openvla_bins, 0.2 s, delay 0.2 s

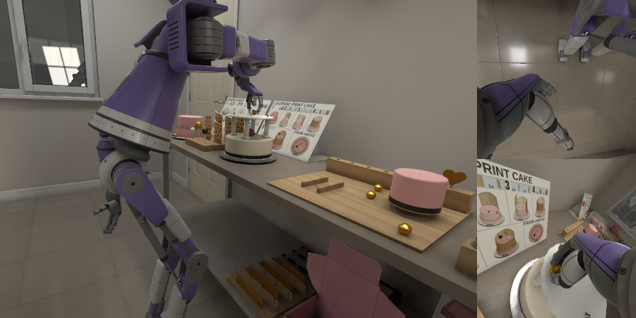R 73 -232 1235, -6 97 24, 83 18 -53, 16, tips 11 32 123, 24 61 124, 7 64 124, -10 43 56. L -570 266 1075, -24 59 -77, -20 -81 -56, 96, tips 15 12 123, 21 -106 124, 4 -106 125, -13 -107 122. Base. Camera 1079, 6 -97 -24

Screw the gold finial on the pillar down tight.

128 128 128 127 129 128 3 129 125 129 128 130 128 128 129 128 128 128 128 128 128 128 128 128 128 255 128 128 128 128 128 128 128 128 128 128 128 128 128 128 128
